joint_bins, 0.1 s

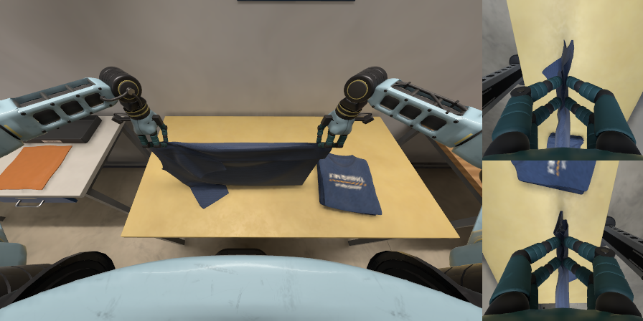R joints 83 61 -86 98 86 -88 -143, 487 -301 380, -1 0 -100, -100 0 1, 2, tips 18 -9 129, 19 9 129, -19 8 129, -19 -10 130. L joints 93 59 -100 98 -89 83 38, 489 291 379, -1 0 -100, 100 0 -1, 2, tips 19 10 129, 19 -8 128, -19 -8 129, -19 8 129. Torso joints 945. Base. Head 0 57. Camera 125 0 831, 54 0 -84, 0 -100 0

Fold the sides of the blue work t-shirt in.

129 122 123 119 129 133 125 0 128 128 128 128 128 128 128 128 128 128 128 128 125 122 127 119 128 125 124 0 128 128 128 128 128 128 128 128 128 128 128 128 128 128 128 128 128 128
